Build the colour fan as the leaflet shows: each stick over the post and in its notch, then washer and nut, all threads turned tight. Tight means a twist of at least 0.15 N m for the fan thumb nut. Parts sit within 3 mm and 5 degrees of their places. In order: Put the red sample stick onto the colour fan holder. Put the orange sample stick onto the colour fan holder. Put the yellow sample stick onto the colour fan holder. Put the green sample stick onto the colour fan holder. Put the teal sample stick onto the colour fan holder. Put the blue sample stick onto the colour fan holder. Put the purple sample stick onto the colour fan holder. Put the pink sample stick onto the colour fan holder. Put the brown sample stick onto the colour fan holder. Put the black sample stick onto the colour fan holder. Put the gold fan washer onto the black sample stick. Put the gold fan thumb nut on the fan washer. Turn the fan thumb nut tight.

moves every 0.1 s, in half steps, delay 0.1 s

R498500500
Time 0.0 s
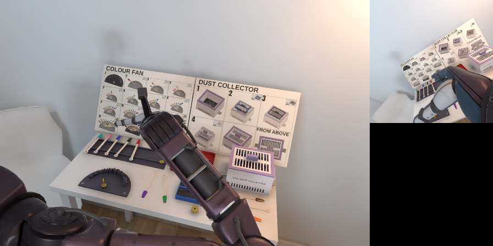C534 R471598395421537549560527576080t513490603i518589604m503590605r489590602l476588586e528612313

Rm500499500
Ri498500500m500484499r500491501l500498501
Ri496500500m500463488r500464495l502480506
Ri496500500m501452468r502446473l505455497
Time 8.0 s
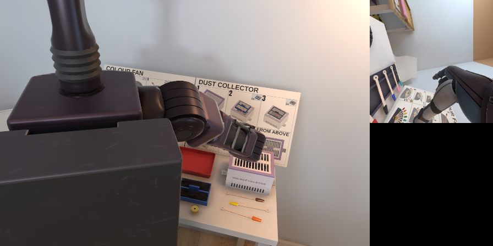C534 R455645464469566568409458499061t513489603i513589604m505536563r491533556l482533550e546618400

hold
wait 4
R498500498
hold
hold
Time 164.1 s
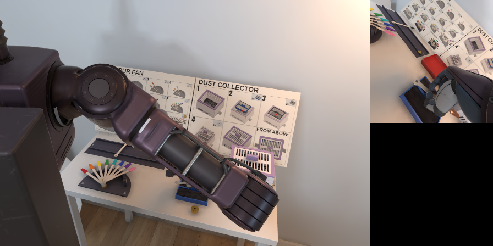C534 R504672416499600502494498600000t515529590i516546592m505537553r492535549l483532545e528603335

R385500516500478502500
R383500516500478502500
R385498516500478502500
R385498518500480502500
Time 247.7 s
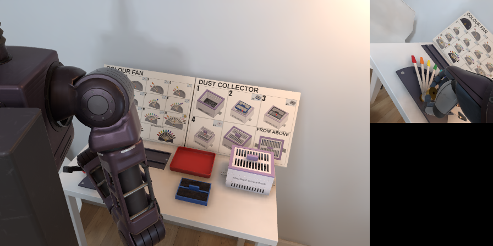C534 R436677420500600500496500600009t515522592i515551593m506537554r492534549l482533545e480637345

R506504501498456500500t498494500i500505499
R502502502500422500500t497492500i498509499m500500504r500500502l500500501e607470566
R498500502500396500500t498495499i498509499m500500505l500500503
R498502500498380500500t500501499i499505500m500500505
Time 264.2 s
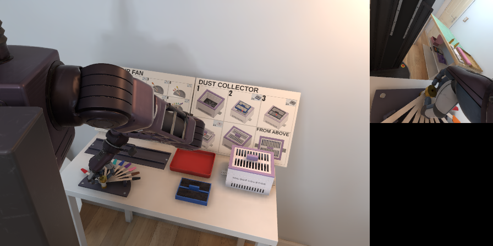C534 R436677419500600500433500426017t514518591i514560591m506536562r492534555l482533549e500609409

R500498500500410498500l501500501e430448576
R502498500500440498500
R502498500500472498500
hold
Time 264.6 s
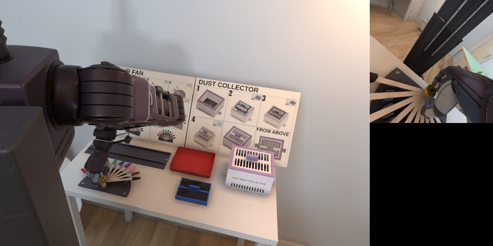C534 R436677420500600500478500402017t514518591i514560591m506536562r492534556l482533550e490603418

R500500498
hold
Rt500505500i500496501e497494507
R498500498500502500500
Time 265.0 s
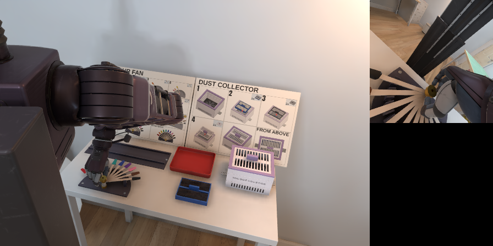C534 R436677419500600500479500402017t514519591i514560591m506536562r492534556l482533550e490603419

R498500498502506500500i500495500e502488508
R500500498500514500500t500498500i501495500e507488505
R500500498500526500500i501495500
R498500498500546500500i500499500
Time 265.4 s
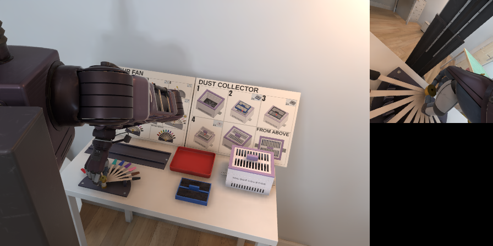C534 R436677420500600500473500404012t514521591i515555592m506536562r492534556l482533550e491601419

R498500500502568500500t500503499i500497498r500500499
R500500502502594500500t501507498i501495497m500500498r500500497l500500498
R500500502500614500500t501509497i502492496m500500497
R500498502500622500500
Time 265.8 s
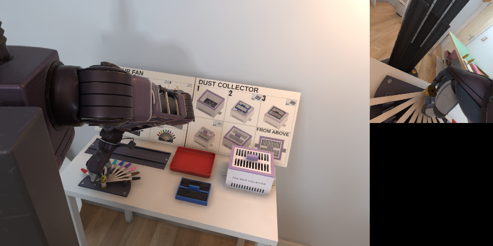C534 R436677420501600501437501422011t514521591i515554591m506536562r492534555l482533549e499601415

R500498500500622500500t501508497i501491496m500500497r500500498l500500498e572508434
R500498498502618502500t503508497m500500497r500500498e561534410
R499498496502614502500r500500498l501500498e544562387
R499498494502618502500m500500497r500500498l501501498
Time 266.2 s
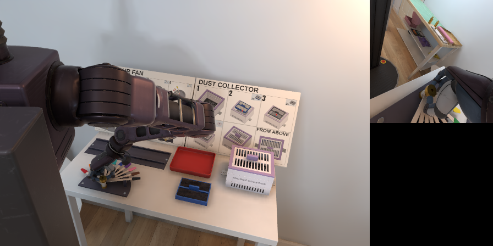C534 R436677421501600500400501500009t511523590i515553591m506536557r492534551l482533546e515607397

R499498496502620502500
R500500500504624499500t505508497i501492497m500500498r500500498l500500498
R500500502504626499500
R502498502504628499500m500501498r500501498l500500499
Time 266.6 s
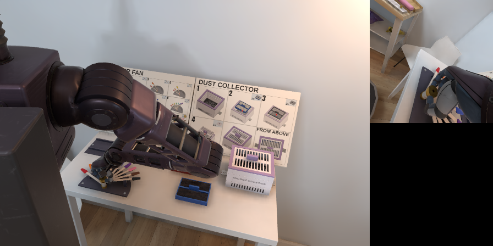C534 R436677420500600499423501563009t510523591i515553591m506536555r492534550l483534545e514619379

R502498500504624499500
R502500500502612498500e374568402
R502500498502592498500e366552403
R497500495502556498500t507508496r499501499l500501499
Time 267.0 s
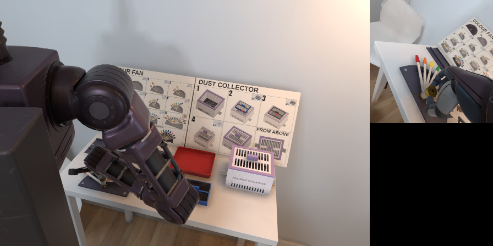C534 R437677420499600500500500600009t510523591i515553591m506537553r492535548l482534544e490636354

hold
hold
hold
R498500498498498498500t503505498i501494498e490502492
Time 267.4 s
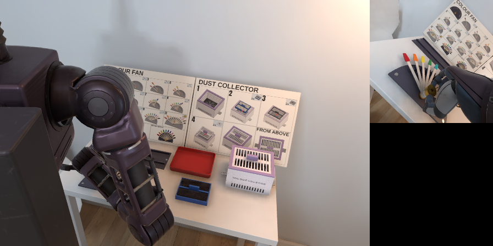C534 R437677420500600501516499599009t513523591i515554592m506537553r491535547l482535543e484637351

R496500499498494498500t500501499i500498499e489502488
R496502499498480500500t500499500i500501500e497500484
R496502499498462500500t499496501i499503500e516494489
R498500500500434500500t500495500i500504499
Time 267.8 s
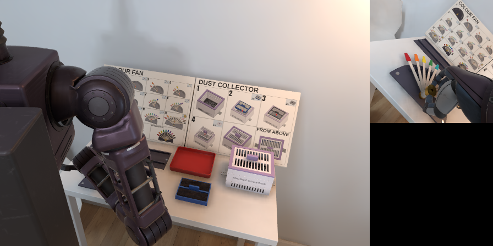C534 R437677420500600500511500599010t513523591i514555592m506537553r491535547l482535543e483637349

R496500503500412500500i500503500
R498500502500396500500
R498500502498394500500i499502500m500499502r500500501l500500501
R500500502498406500500t501500500i500501500m500500505r500498503l500499504
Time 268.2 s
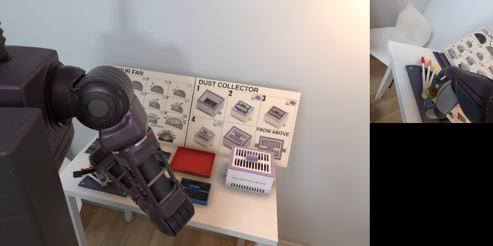C534 R436677420501600500450500587017t513518591i514559592m506537553r491535547l482535543e504629362

R500500502498422500500m500499507r500499505
R500500500498452502500t501501500m500499506r500499503l500499502
Rm500500504l501498503
Rm500500503r500500502l501499503
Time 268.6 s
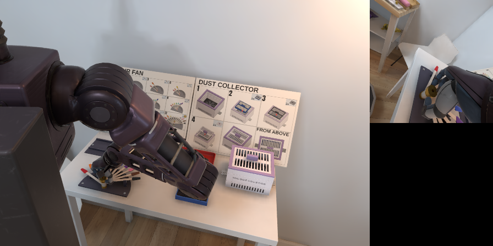C534 R437677420500600500417500556017t514519591i514560592m506536560r491534551l482534546e512622373

Rl501499502
Rl500500501
R498500502t501505500i501495500r500500503l500500501
hold
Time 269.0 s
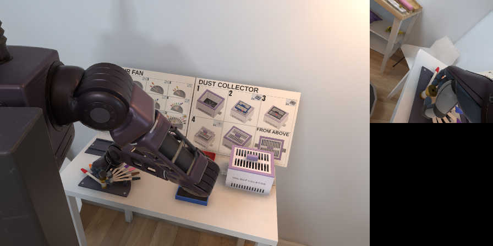C534 R437677420500600499417500556015t514520591i514559592m506536562r491534554l482532549e512622373

R498500502i500495500r500500502
R498500502502504500500t500498500i500497500
R498500500502512500500t500502499i500496498m500500499r500500499
R498500500500522500500t500507497i501492496m500500498r500500497l500501498
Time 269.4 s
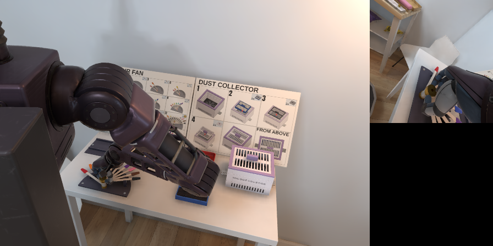C534 R437677420500600500419500559012t515521591i515555592m506536562r491534555l482532550e511623372

R500500498500534500500t501512495i502489494m500500497l501500498
R500498500500550500500t500507497i501494497m500500497
R500498500500560498500t500503499i500497499m500500497r500500498l501501498
R500498500500564498500t501503499m500500497r500500498l501500498
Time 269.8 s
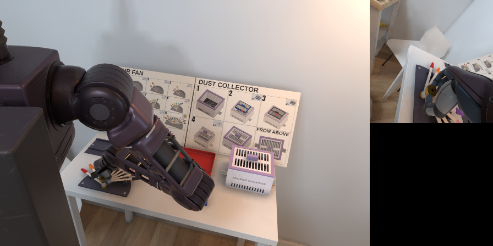C534 R437677420500600499440500580009t513523590i515554591m506536559r492534553l483533547e506628363

R498498498502562498500t502505498i501495498r500500498
R498500498502554500500t503506497i501494497m500500497r500500498l500500498
R498500498502540500500t503507497i501492497r500500498
Rt504508496i501491496m500500497r500500498l500500498
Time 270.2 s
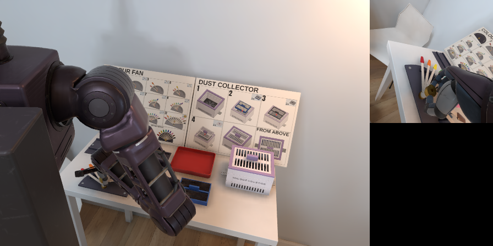C534 R438677420500600500472500596009t512524590i515554591m506536555r492534550l482533545e495634353

R496500499500508498500t504509496i502491496r500501498l500501498
Rm500501498
Rt505511496i502489496
R494498499500498500500m500501499r500501499l500501499
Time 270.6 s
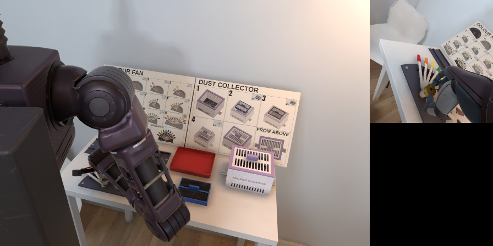C534 R438677420501600500476500597008t512524590i515553591m506537553r492535548l482534543e493634352

R493498497500500500500
R491500498500522500500
R489498496500548500500
R489498494500560500500
R487498495500554500500e405514454
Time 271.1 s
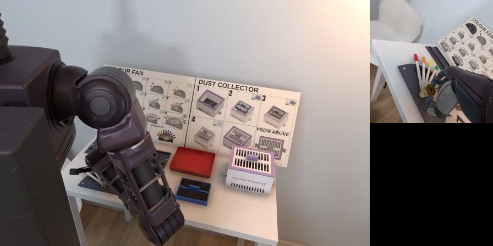C534 R438677420500600500495500600008t510524590i515553592m506537552r492535547l482535542e483637347

R489500496500536500500t508511495r500501499e430508466
hold
hold
hold
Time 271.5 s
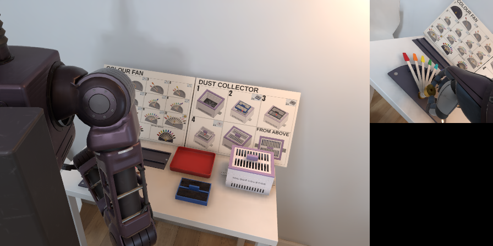C534 R438677420500600500516500599007t508525590i515553592m506537552r492536547l482535542e475638343

Rt510511495
R496500499
R496500501500500500500
hold
